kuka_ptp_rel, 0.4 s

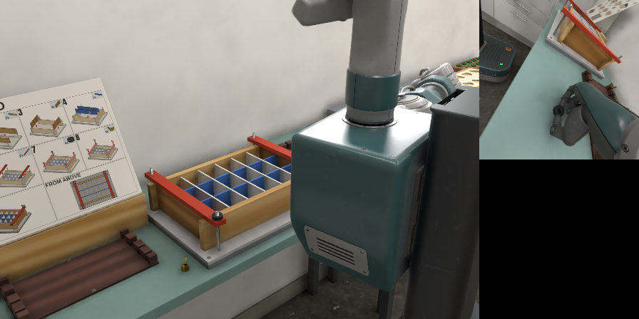R joints 77 82 -114 42 153 -81 -122, 345 -625 -26, 0 0 -100, 42 91 0, 9, tips 18 30 106, 18 64 107, 6 44 64, -10 41 58, -21 41 52. Torso joints 647. Base. Camera -253 630 660, 60 -67 -43, -76 -65 -3

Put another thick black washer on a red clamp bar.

PTP_REL {A1 7.06, A2 10.23, A3 5.38, A4 21.51, A5 -12.94, A6 5.29, A7 13.53}
GRIP(4.8)
SET_middle({middle_x 0.0, middle_y 1.0, middle_z 0.1})
SET_ring({ring_x -1.0, ring_y 0.7, ring_z -0.7})
